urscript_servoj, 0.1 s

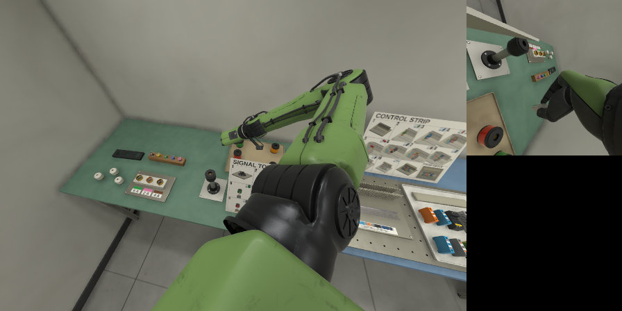R joints -44 90 104 -2 32, 428 -444 218, 42 -33 -85, 61 79 -1, 4, tips 15 33 124, 16 59 126, 7 45 63, -10 43 56. Torso joints 828. Base. Head -52 54. Camera 95 -58 814, 36 -46 -81, -79 -61 0
servoj([-0.7720, 1.5682, 1.8153, -0.0315, 0.5537])
rq_move(245)
set_thumb([0.015, 0.033, 0.124])
set_index([0.016, 0.059, 0.126])
set_middle([0.007, 0.045, 0.063])
set_ring([-0.010, 0.043, 0.056])
set_torso([0.828])
set_base([0.000, 0.000, 0.0000])
set_head([-0.9085, 0.9425])

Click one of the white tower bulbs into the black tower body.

servoj([-0.7116, 1.5424, 2.0143, -0.2945, 0.5900])
rq_move(255)
set_thumb([0.016, 0.044, 0.121])
set_index([0.017, 0.049, 0.122])
set_middle([0.007, 0.045, 0.062])
set_ring([-0.010, 0.044, 0.056])
set_head([-0.9062, 0.9419])
